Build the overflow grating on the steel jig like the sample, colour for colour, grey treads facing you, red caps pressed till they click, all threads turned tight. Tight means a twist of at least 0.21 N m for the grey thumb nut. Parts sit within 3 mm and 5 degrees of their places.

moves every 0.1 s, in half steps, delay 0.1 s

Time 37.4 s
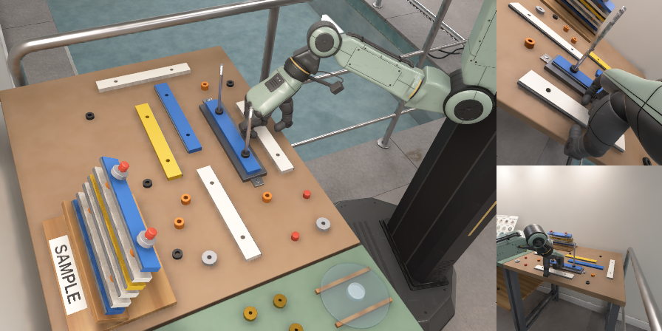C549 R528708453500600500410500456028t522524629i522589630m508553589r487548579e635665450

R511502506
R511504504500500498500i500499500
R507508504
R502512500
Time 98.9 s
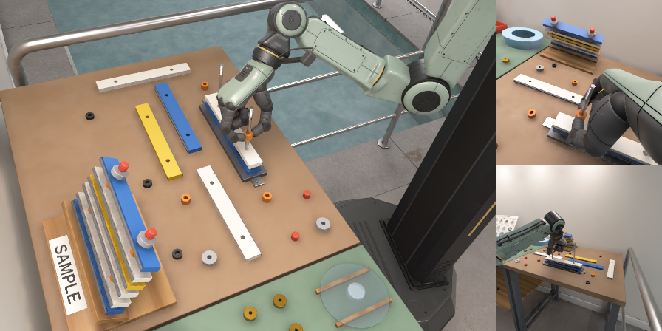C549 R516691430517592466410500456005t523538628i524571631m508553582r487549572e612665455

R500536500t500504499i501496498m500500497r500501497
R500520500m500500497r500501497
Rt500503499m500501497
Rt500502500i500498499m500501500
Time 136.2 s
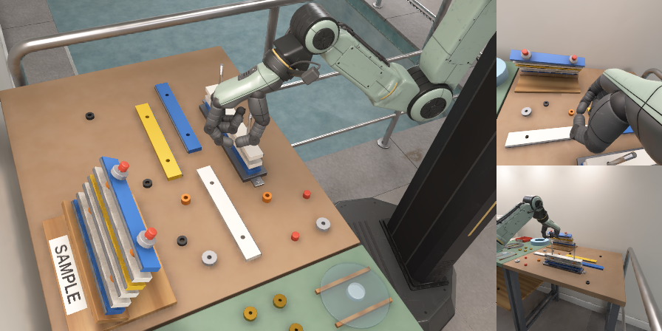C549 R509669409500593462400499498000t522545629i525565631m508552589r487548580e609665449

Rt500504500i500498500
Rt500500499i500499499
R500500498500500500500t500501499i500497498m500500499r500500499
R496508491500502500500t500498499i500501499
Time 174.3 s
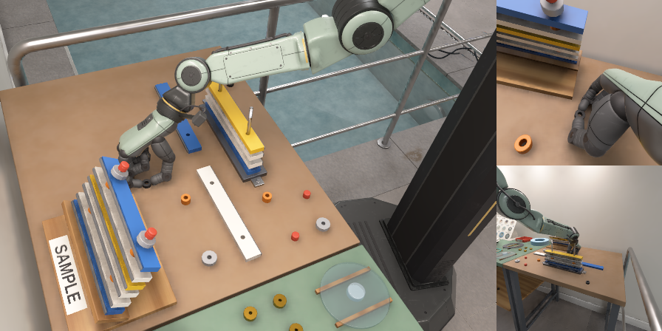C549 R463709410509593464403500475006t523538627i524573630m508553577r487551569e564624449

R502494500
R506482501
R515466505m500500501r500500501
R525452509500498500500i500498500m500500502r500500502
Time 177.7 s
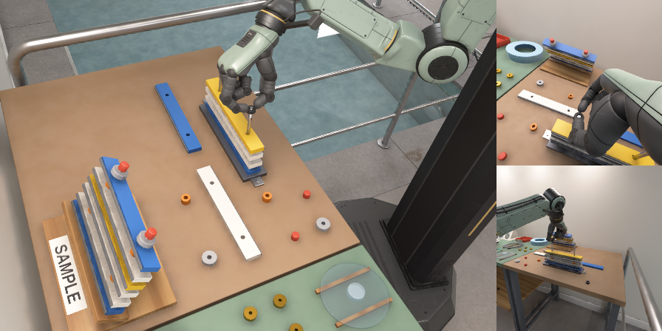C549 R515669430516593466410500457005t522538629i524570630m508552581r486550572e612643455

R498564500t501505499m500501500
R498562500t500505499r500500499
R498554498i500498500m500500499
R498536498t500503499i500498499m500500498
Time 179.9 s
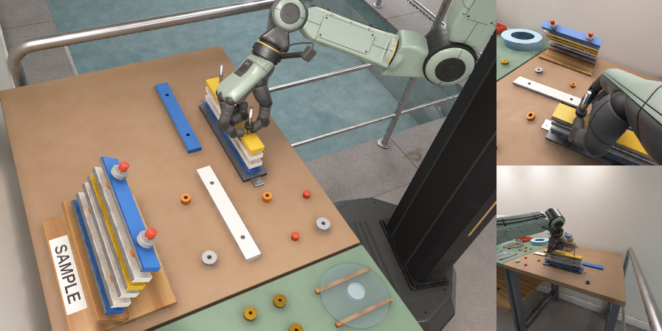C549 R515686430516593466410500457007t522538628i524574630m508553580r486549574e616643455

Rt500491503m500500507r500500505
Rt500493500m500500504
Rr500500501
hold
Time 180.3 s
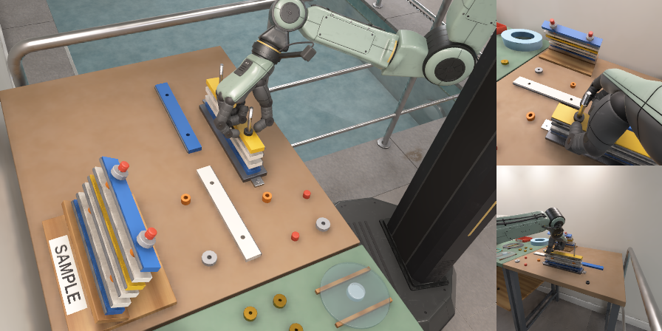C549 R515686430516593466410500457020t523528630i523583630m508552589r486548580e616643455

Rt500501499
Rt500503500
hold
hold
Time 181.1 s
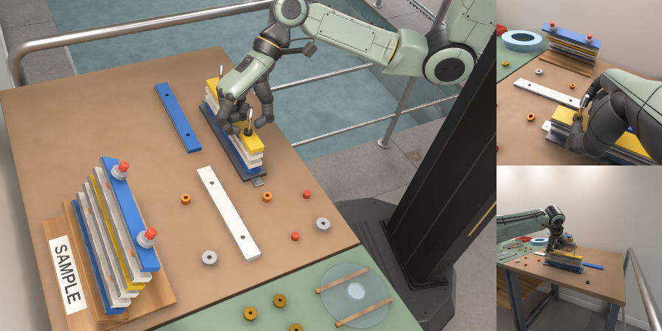C549 R515684431516593466410500457018t523530629i523582631m508552590r486548580e616643455

R507442558502504500500t500500501m500500501r500500501
R511440578502504500500i500501501
R514450591500504500500
R517464599500504498500
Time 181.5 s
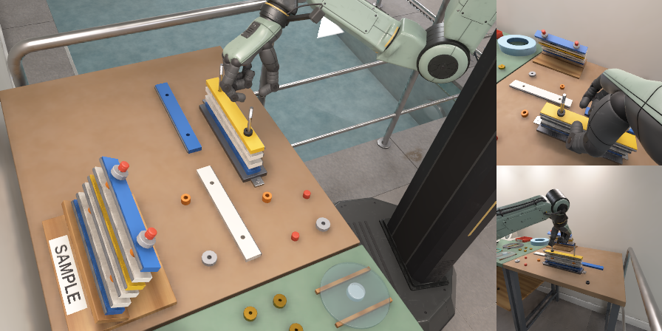C549 R517670445514593467409499460017t522531629i523581631m508552590r487548580e614643456

R516488603500504498500
R512510604500504498500
R504534601500504498500
R495552595500502498500
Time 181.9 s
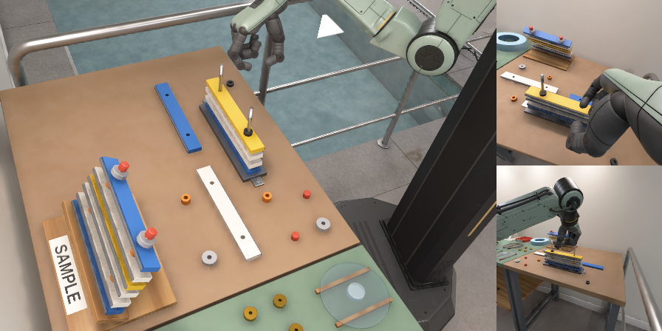C549 R520669468513593466407499463017t522531629i523581631m508552590r486548580e611643461

R484568589500502498500
R477574581
R471576572
R467574563502500500500
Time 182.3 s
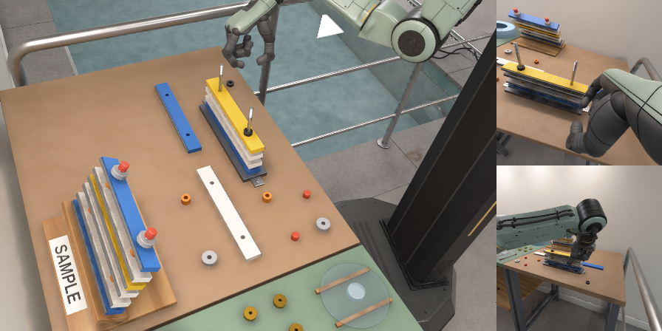C549 R516684486513592464407500464017t522531629i523581631m508552590r486548580e604641469

R464570556
R465566550502500500500
R469556541
R476542530504500501500
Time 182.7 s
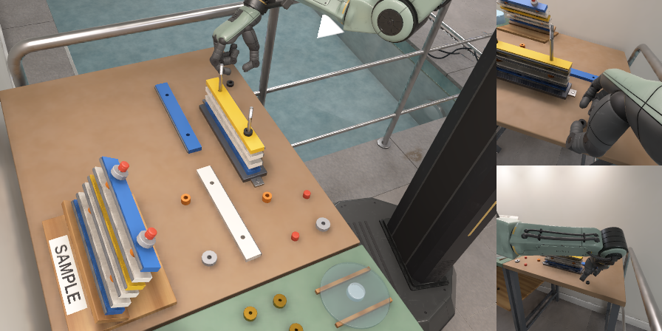C549 R509699498514592464407500463017t522531629i523581631m508552590r486548580e594636479

R484526519
R493510507
hold
hold
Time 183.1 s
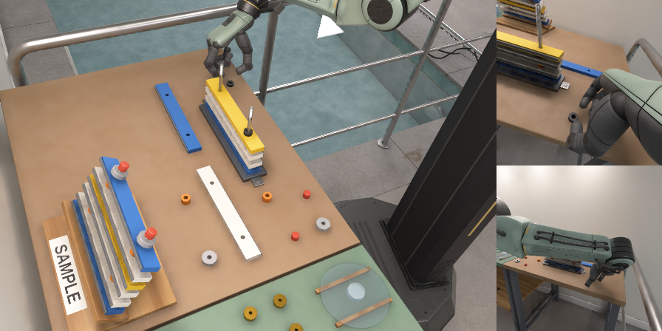C549 R506703501514592465407500463017t522531629i523581631m508552590r486548580e589632483

hold
hold
R499508494
R500514488
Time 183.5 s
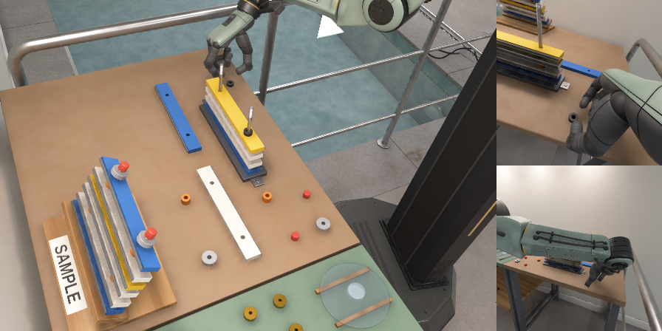C549 R506703501514593465407500463017t522531629i523581631m508552590r486548580e589633483

R501522486500498500500
R498526487
R500522492
R500516498
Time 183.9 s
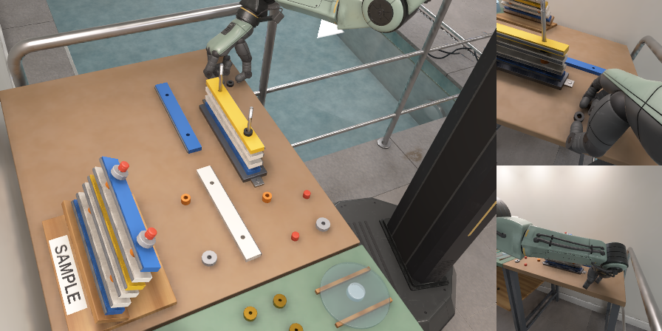C549 R506709498514593465407500462017t522531629i523581631m508552590r486548580e588632483

R500508500
Rt499500500
Rt498500500
hold
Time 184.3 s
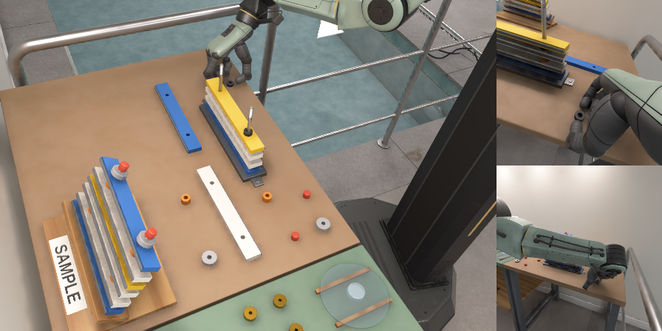C549 R506709498514593466407500462017t523531629i523581630m508552590r486548580e588632483

Rt499502500i500499500
Rt499505500i500496500
hold
Ri500496501
Ri501496501
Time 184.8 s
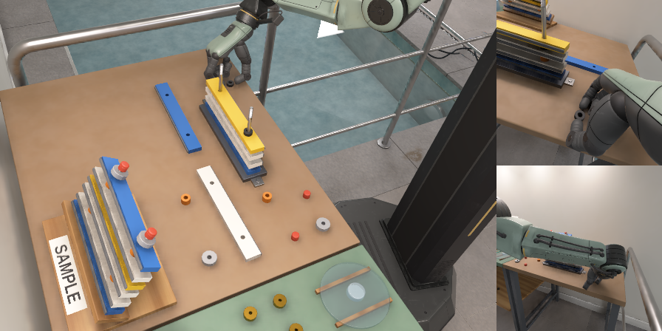C549 R506709498514593466407500463012t523534628i523578630m508552590r486548580e588632483

Rt499502501i501496501
Ri500495500
Rt499503500i500495500
Rt499503500i500495500
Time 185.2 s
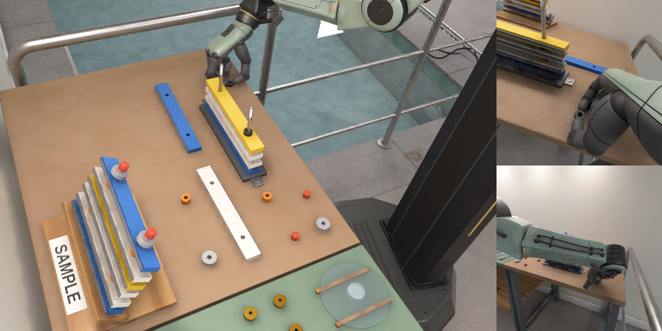C549 R506709499514593466407500463007t523537628i524573631m508552590r486548580e588632483

Rt499500500i500499500m500500499r500500499
Rt499502499i500498498m500500496r500500496
hold
Rt500503499i501496499m500500496r500500496
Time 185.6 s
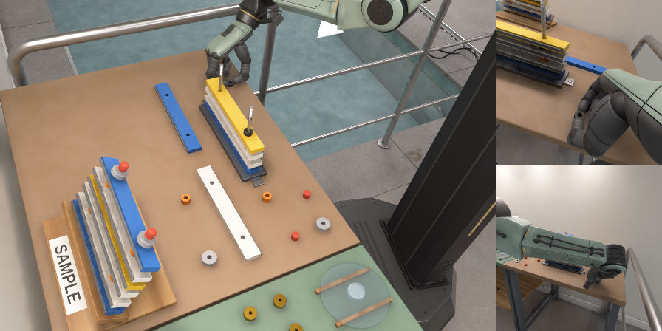C549 R506709498514593466407500463006t523537628i524571630m508552588r486548579e588632483

Rm500500496r500500497
Rm500500496r500500497
Rm500500496r500500497
Ri500497499m500500496r500501497
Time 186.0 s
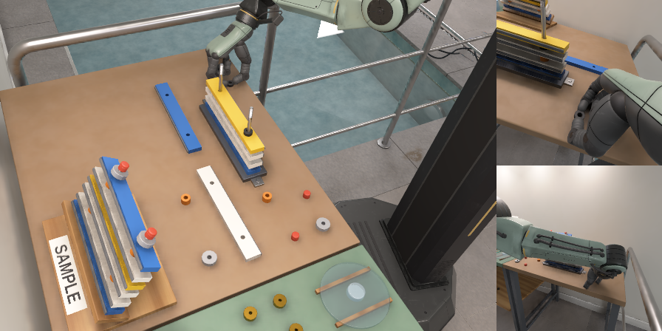C549 R506709499514593466407500463005t523538628i525571630m508553583r487548574e588632483

R502504498
R502496498m500501497r500501498
R501484496
R494460489r500501499
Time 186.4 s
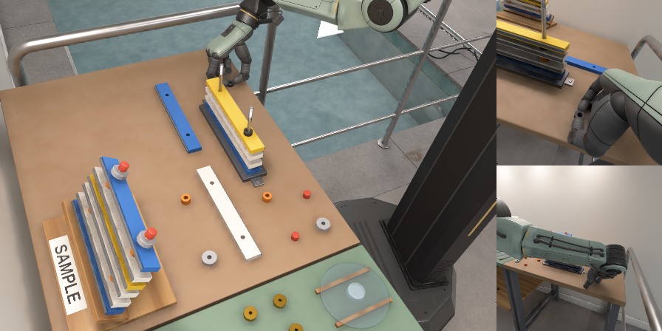C549 R506709498514593466407500463005t523538628i524571630m508553579r486549571e588633482

R490440478t499502500i500498499m500500502r500501500
R486422467500498500500m500499503r500500501
R482412456500496500500m500499503r500500502
R480408449
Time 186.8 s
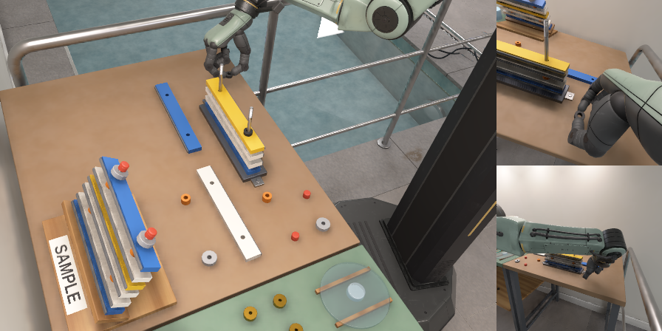C549 R504697494514593466407500462006t522537629i524571631m508553579r486550570e591635478

R481408445498496500500t501504499i501496499
R483410442m500500499
R486414436498496500500i501495498r500500499
R492428429498494500500m500501498r500500498
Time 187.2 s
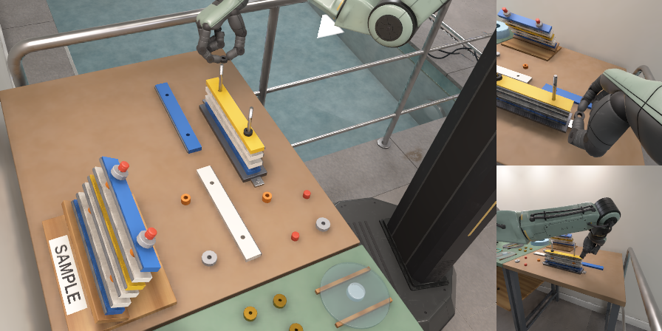C549 R500677482514593467408500460005t523538629i524571631m508553581r486550572e591636474

R498444428m500501498
R502468439496496499500t500504498
R503488456
R502504478
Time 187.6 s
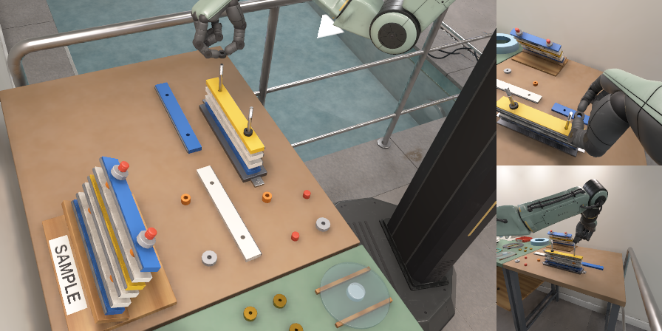C549 R499664468515593467410500457006t523538629i524571631m508554578r486550570e591637469

R500508492t500503499i500497498
R500506500m500500502r500500501
Rm500499503r500500502
R500500500
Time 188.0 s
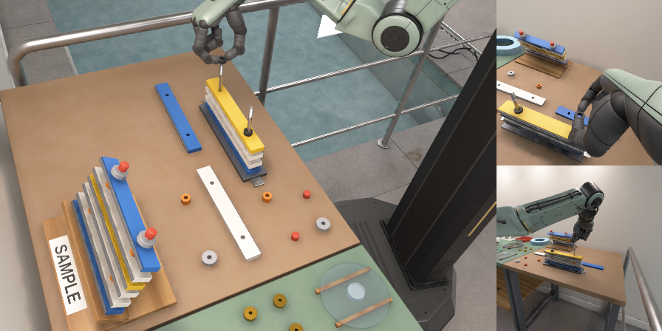C549 R500665464516593466410500457006t523538629i524571631m508553579r486550570e591637468

hold
hold
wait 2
R500504500
R500506500
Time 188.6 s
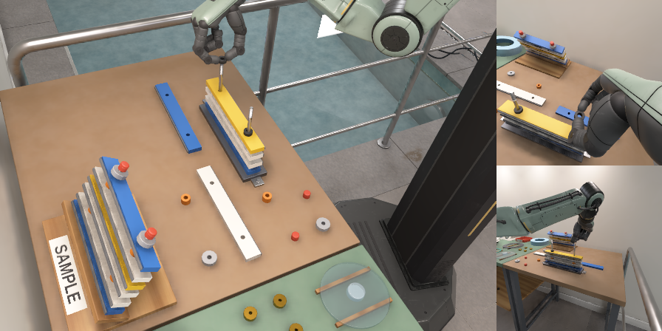C549 R499665464516593466410499457005t523538629i524571631m508552581r486550572e591637468

R500510498
R500514498
R500526500
R500536500
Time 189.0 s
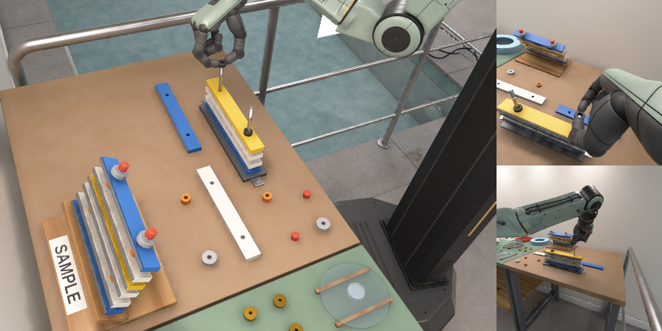C549 R499668464516593466410500457005t523538629i524571631m508552581r486550572e592637468

R500550500
R502560500
R502560500
R500548500
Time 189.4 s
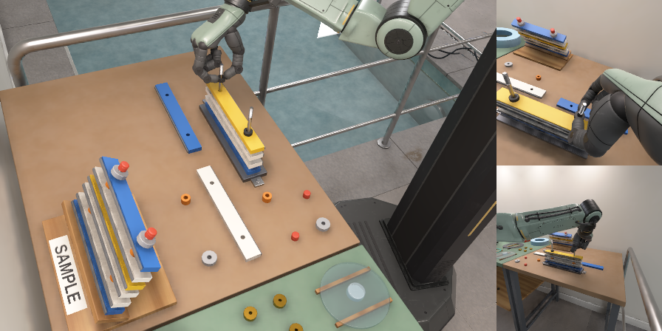C549 R499678464516593466410500457005t523538629i524571631m508552581r486550572e593638467

R500532500t501503499m500500501r500499501
R500518500502500500500
hold
hold
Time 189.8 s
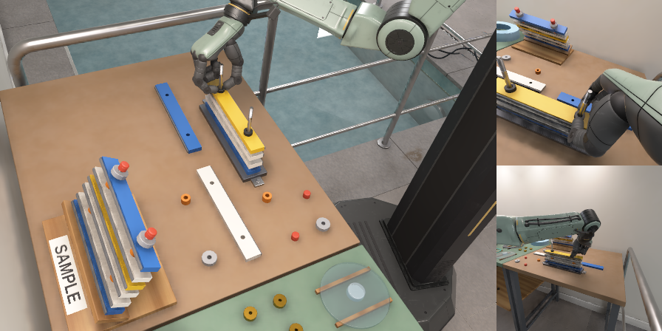C549 R500686464516593466410500457005t523538628i524571631m508552582r486549573e594638467

Rt500502499i500498499
R500498500t500501500i500499500
Rt500499500i500501500
R500498500
R500492500t500499500i500501500
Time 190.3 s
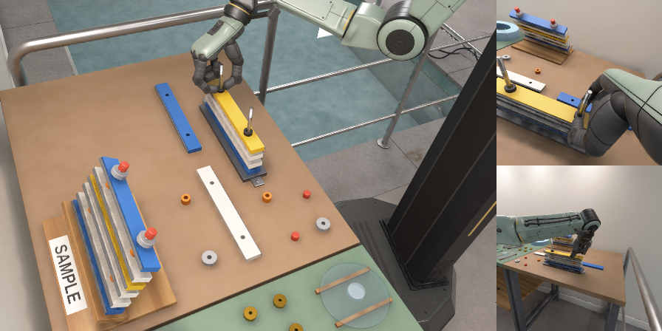C549 R499686464516593466410500457006t523537629i524572631m508552582r486549573e594638467

R500480502t500499500i500501500
R498456508500502500500t500496500i499503499
R496432511500504500500t500494500i499508500m500500502r500500502
R491416506502500500500t500491500i499511500m500500505r500499504
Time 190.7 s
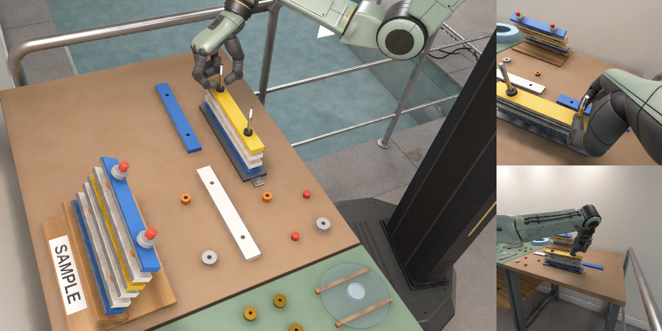C549 R500683465516593466410500457008t523536629i524573631m508553582r486549573e594638467

R486412491506496501500t499490500i499512500m500500506r500499505
R480426459509490504500t499492501i499509500r500499504
R480450429511482506500t499497500m500500503r500500503
R485486405513478507500
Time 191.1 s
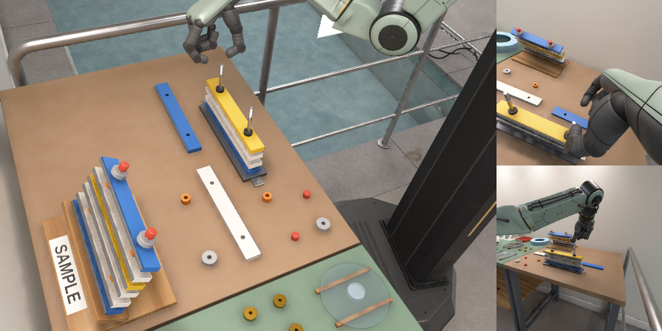C549 R496663463514595471411500455027t522524629i522587631m508552588r487548578e589636467

R489514394513478507500
R496534391511480508500
R501546394510484510500
R506556399511488508500
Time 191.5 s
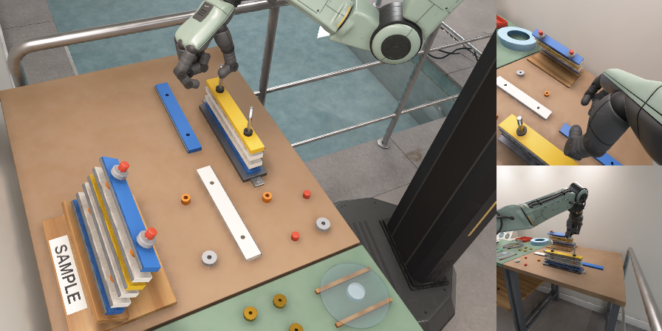C549 R494663444514597482418501443028t522523629i522589631m508552589r486548579e588637459

R509562404509492508500
R517568407508498510500
R522572411508504510500
R527576416508508510500
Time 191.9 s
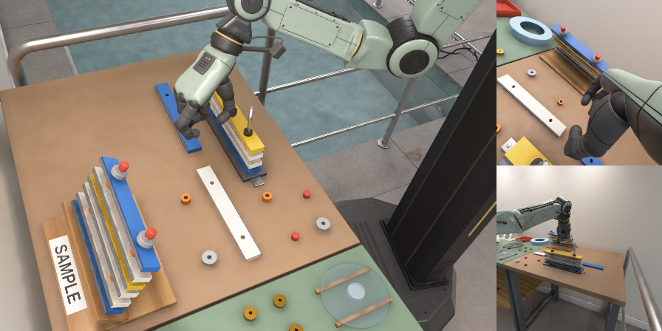C549 R495678420508599492423501436028t522523629i522589631m508552589r486548579e594639452

R532578421507514507500
R539578430507520507500
R540574443505524507500
R533556460503522507500
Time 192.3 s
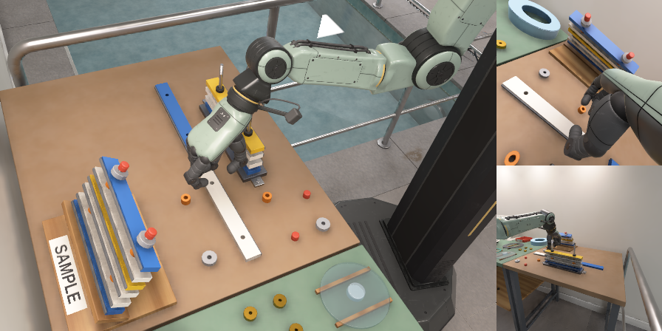C549 R502694402503600498417502444028t522523629i522589631m508552589r486548579e605642448

R524538474503516505500
R513520488
R505508497500502500500
hold
